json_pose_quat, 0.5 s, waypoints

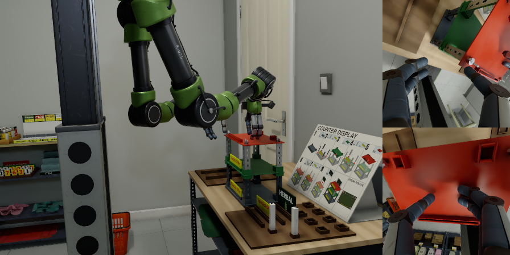R 498 158 259, 1 16 -99, 0 -99 -16, 41, tips 0 -30 145, 12 29 147, -12 29 147. L 402 317 243, 20 -39 -90, 41 -80 44, 66, tips 0 42 146, 12 -41 147, -12 -41 146. Base. Camera 23 -1069 474, 18 97 -14, 98 -19 -3
{"right": {"position": [0.498, 0.158, 0.259], "rotation": [0.079, -0.997, 0.000, -0.004], "gripper": 0.041, "thumb": [0.000, -0.030, 0.145], "index": [0.012, 0.029, 0.147], "middle": [-0.012, 0.029, 0.147]}, "left": {"position": [0.402, 0.317, 0.243], "rotation": [0.220, 0.947, 0.229, 0.054], "gripper": 0.066, "thumb": [0.000, 0.042, 0.146], "index": [0.012, -0.041, 0.147], "middle": [-0.012, -0.041, 0.146]}, "base": [0.000, 0.000, 0.000]}

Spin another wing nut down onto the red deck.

{"right": {"position": [0.497, 0.157, 0.243], "rotation": [0.086, -0.996, -0.001, -0.001], "gripper": 0.052, "index": [0.012, 0.037, 0.149], "middle": [-0.012, 0.040, 0.150]}, "left": {"position": [0.405, 0.320, 0.237], "rotation": [0.221, 0.947, 0.226, 0.049], "thumb": [0.000, 0.043, 0.146], "index": [0.012, -0.041, 0.146], "middle": [-0.012, -0.041, 0.147]}}
